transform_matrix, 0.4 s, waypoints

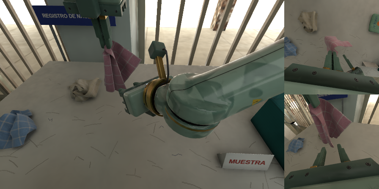R 499 52 192, 70 54 -47, 62 -79 0, 37. L 549 111 300, 21 0 -98, -9 -100 -2, 3. Base. Head 3 42. Camera 221 4 425, 74 4 -67, 5 -100 0
right matrix: 0.370 0.616 0.695 0.499 0.293 -0.788 0.542 0.052 0.882 0.003 -0.472 0.192; gripper: 0.037
left matrix: 0.973 -0.095 0.211 0.549 -0.098 -0.995 0.002 0.111 0.210 -0.023 -0.977 0.300; gripper: 0.003
base: 0.000 0.000 0.000
head: 0.052 0.734

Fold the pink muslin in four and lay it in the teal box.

right matrix: 0.368 0.657 0.658 0.502 0.336 -0.754 0.564 0.055 0.867 0.013 -0.498 0.189; gripper: 0.034
left matrix: 0.973 -0.094 0.212 0.549 -0.097 -0.995 0.002 0.111 0.210 -0.023 -0.977 0.300; gripper: 0.000
